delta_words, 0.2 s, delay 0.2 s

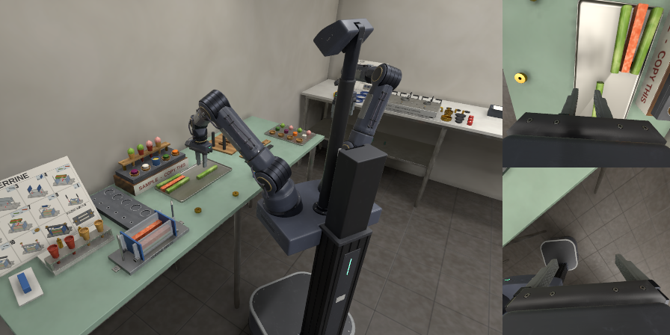R 502 573 1571, 0 100 0, 90 0 44, 110. L -223 768 1341, 1 100 0, -83 1 56, 29. Base. Camera 888, 2 50 86, 100 -3 0

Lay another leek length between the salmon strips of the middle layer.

L right 22 down 16 away 91 tipaway 0 B500500500
